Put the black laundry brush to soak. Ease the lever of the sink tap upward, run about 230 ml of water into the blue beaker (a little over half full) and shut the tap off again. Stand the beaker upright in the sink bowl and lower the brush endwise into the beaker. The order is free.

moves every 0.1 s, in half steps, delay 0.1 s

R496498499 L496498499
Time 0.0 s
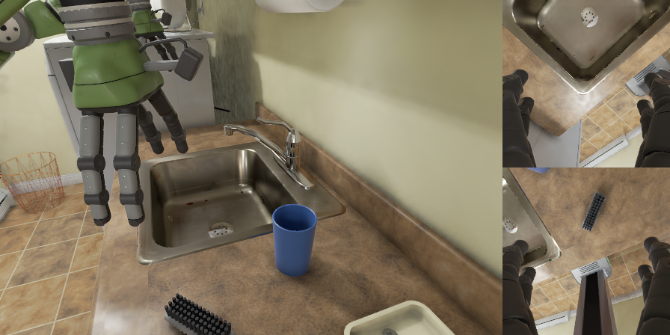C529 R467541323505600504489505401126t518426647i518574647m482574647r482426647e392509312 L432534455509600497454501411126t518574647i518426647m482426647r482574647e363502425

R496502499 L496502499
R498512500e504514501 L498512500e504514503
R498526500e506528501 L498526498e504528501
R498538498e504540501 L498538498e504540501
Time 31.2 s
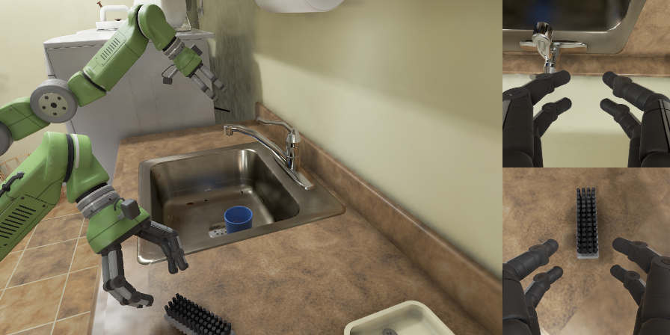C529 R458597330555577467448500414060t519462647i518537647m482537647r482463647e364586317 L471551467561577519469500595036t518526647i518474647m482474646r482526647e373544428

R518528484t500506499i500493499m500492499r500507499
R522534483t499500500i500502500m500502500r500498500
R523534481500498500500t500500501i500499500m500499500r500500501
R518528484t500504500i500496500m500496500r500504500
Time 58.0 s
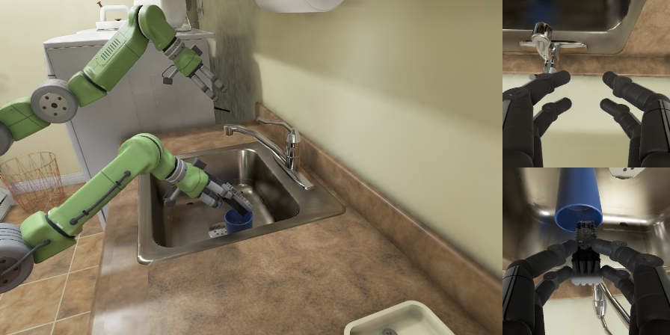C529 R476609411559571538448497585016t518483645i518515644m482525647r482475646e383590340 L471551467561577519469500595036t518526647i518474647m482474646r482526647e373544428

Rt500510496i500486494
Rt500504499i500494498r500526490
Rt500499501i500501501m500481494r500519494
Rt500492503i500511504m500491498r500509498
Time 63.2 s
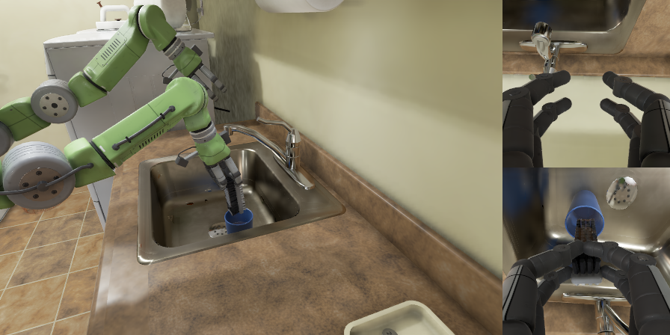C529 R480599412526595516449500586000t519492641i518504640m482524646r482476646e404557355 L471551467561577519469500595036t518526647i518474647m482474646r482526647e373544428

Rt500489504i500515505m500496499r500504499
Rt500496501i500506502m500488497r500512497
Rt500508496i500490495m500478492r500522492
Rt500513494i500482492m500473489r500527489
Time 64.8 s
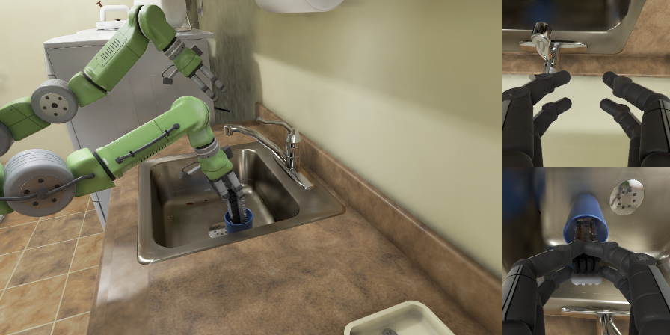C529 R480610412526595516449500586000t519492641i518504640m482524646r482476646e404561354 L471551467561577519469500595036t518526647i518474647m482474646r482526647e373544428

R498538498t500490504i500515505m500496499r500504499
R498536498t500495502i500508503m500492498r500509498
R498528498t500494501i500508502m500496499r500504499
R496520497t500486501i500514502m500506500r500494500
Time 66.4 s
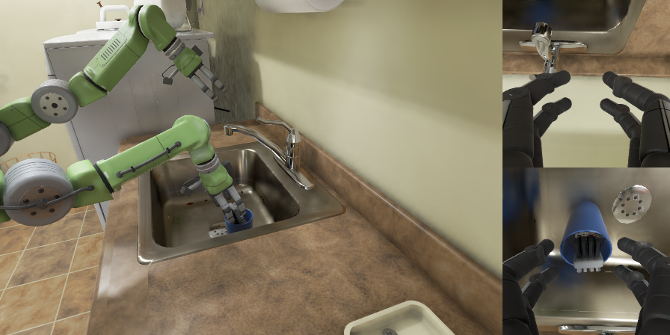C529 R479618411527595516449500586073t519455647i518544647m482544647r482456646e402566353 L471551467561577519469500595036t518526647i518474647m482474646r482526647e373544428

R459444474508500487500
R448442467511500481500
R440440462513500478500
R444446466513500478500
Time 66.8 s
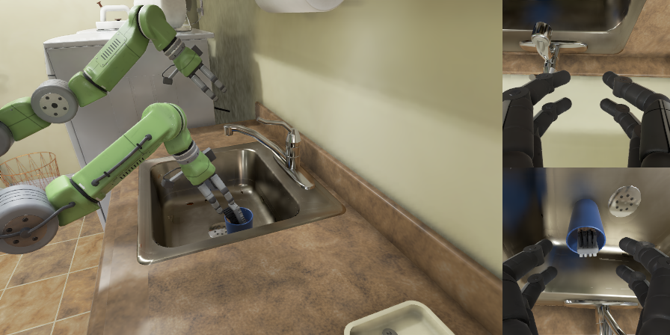C529 R471605406536591522449500586075t519455647i518545647m482545647r482455646e393577347 L471551467561577519469500595036t518526647i518474647m482474646r482526647e373544428

R453456472511500481500
R468470480506500489500
R483482490503500494500
R493492495
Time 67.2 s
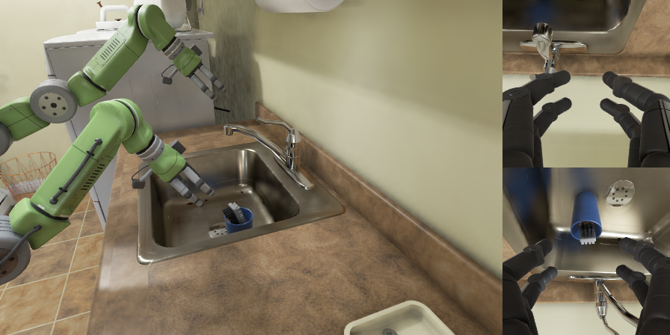C529 R462596400548583529449500586075t519455647i518545647m482545647r482455646e383587340 L471551467561577519469500595036t518526647i518474647m482474646r482526647e373544428

hold
hold
hold
hold
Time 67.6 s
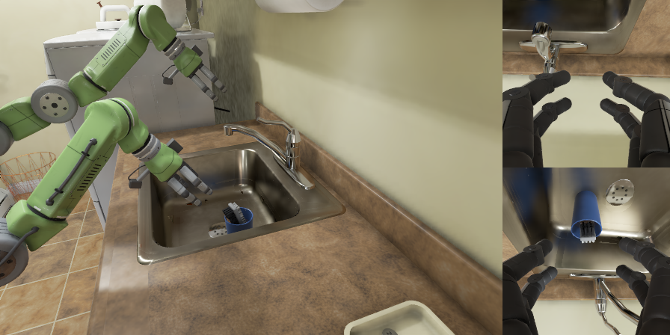C529 R461595400549582529449500586075t519455647i518545647m482545647r482455646e382587339 L471551467561577519469500595036t518526647i518474647m482474646r482526647e373544428

hold
hold
hold
hold
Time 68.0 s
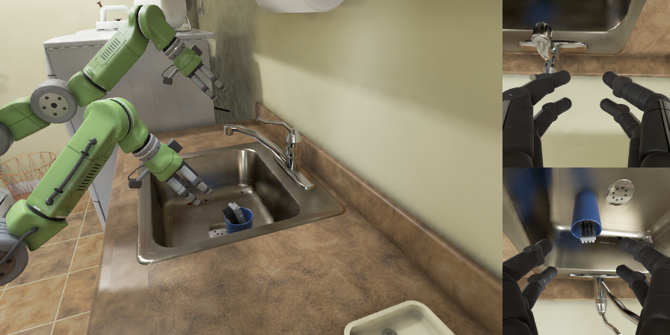C529 R461595400549582529449500586075t519455647i518545647m482545647r482455646e382587339 L471551467561577519469500595036t518526647i518474647m482474646r482526647e373544428

hold
hold
hold
hold
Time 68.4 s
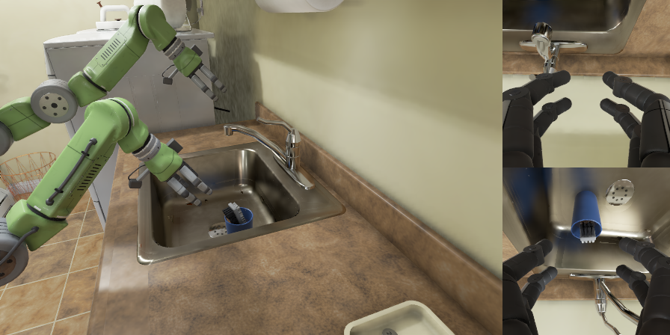C529 R461595400549582529449500586075t519455647i518545647m482545647r482455646e382587339 L471551467561577519469500595036t518526647i518474647m482474646r482526647e373544428

hold
hold
hold
hold
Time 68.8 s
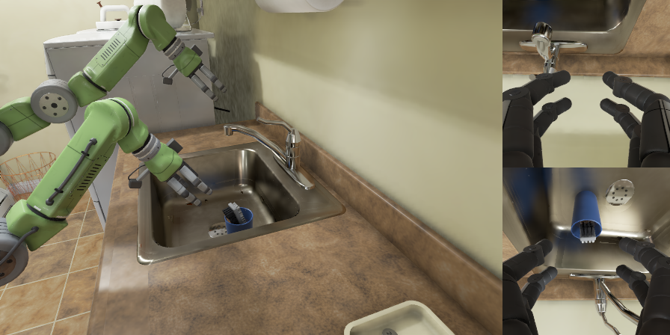C529 R461595400549582529449500586075t519455647i518545647m482545647r482455646e382587339 L471551467561577519469500595036t518526647i518474647m482474646r482526647e373544428

done
